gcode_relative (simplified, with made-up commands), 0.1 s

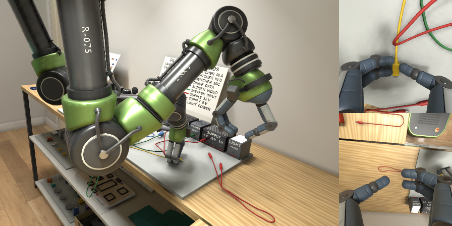R 372 -370 231, 0 0 -100, -18 98 0, 20, tips 0 -19 130, 12 18 131, -12 18 131. L 464 -102 12, 1 0 -100, 90 43 1, 9, tips 0 15 129, 12 -10 130, -12 -12 130. Base. Camera -96 -604 447, 67 66 -33, 72 -69 7

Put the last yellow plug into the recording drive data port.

T1 G91 G1 X0.0 Y0.0 Z0.0 A0.0 B0.0 C0.0 S20.3
T2 G91 G1 X0.3 Y0.3 Z3.3 A0.0 B0.0 C0.0 S0.0
